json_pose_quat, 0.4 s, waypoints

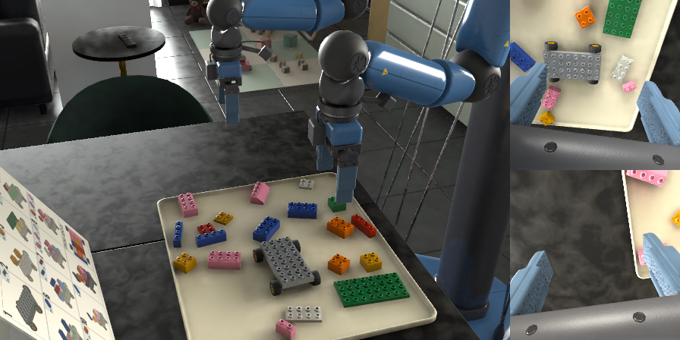R 543 -71 941, 0 0 -100, 0 100 0, 94. L 426 332 986, 0 0 -100, 0 100 0, 94. Base. Camera 728 1136 1542, -17 -83 -53, -98 21 -1
{"right": {"position": [0.543, -0.071, 0.941], "rotation": [0.001, 0.000, -1.000, 0.000], "gripper": 0.094}, "left": {"position": [0.426, 0.332, 0.986], "rotation": [0.000, -0.001, 1.000, 0.000], "gripper": 0.094}, "base": [0.000, 0.000, 0.000]}

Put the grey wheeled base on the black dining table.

{"right": {"position": [0.542, -0.070, 0.942], "rotation": [0.000, 0.000, -1.000, 0.000]}, "left": {"position": [0.425, 0.333, 0.986], "rotation": [0.001, -0.001, 1.000, 0.000]}, "base": [0.034, -0.027, 0.043]}
